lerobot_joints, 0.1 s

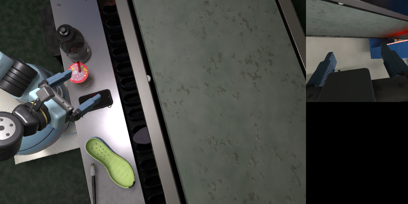R joints 47 -13 -12 109 53 88 81, 489 -230 607, 69 45 -57, -58 81 -5, 94. Camera 625 -441 1277, 5 19 -98, 97 -25 0
{"j1.pos": 46.6, "j2.pos": -13.3, "j3.pos": -12.2, "j4.pos": 108.5, "j5.pos": 52.6, "j6.pos": 88.1, "j7.pos": 81.0, "grip.pos": 100}

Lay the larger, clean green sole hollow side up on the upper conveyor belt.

{"j1.pos": 47.1, "j2.pos": -13.9, "j3.pos": -12.7, "j4.pos": 111.7, "j5.pos": 51.1, "j6.pos": 82.8, "j7.pos": 74.2, "grip.pos": 100}
